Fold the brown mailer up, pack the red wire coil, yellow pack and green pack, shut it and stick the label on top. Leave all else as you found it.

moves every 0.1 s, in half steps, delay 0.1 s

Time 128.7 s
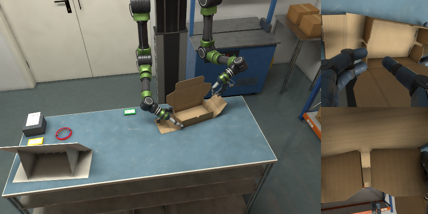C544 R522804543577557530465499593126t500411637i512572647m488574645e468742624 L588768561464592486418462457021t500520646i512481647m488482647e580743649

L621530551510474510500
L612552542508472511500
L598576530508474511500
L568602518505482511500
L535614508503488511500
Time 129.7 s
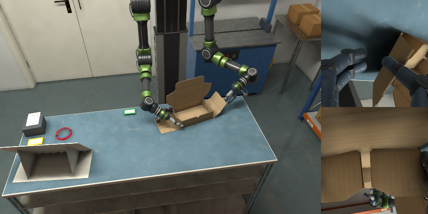C544 R522804543576557530464499593126t500411637i512572647m488574645e468742624 L607792567448583481437448443022t500520646i512481647m488481647e585743647

L427496473483514514500
Ri500477505m500495502 L428490472483516508500
L428486472483518505500
L430484470483520500500t500500499
L427484470483520497500
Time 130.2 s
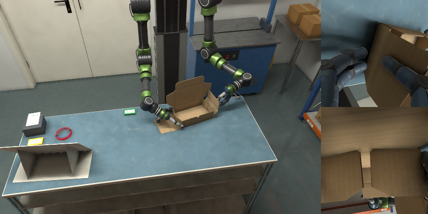C544 R522804543576557530464499593126t500411637i512572647m488574645e468742624 L592791561440577478436437456021t500520646i512481647m488481647e583743647

L427492470485522490500
L430500470485520487500
L450504479489516488500t500503501
L471504489t500504502
Lt500505503
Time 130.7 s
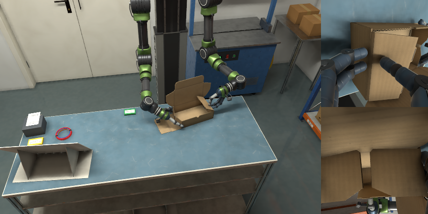C544 R522804543576557530465499594126t500411637i512572647m488574645e468742624 L579790555442579478427438472019t500517644i512481647m488481647e582743646

Lt500505502
Lt500505502
hold
hold
L497508500504498493500
L496514498507496485500t500502501
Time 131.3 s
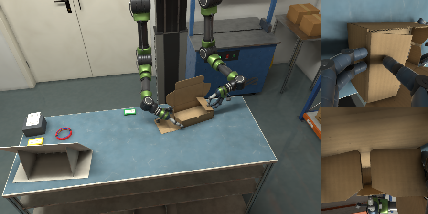C544 R522804543577557530465499594126t500411637i512572647m488574645e468742624 L579790555442579478426438473023t500521646i512481647m488481647e582743646

L494522497510496473500
L492526497513496465500t500500501
L492528497516498459500t500499500
L492528497518498455500t500498499
L492528497519498454500
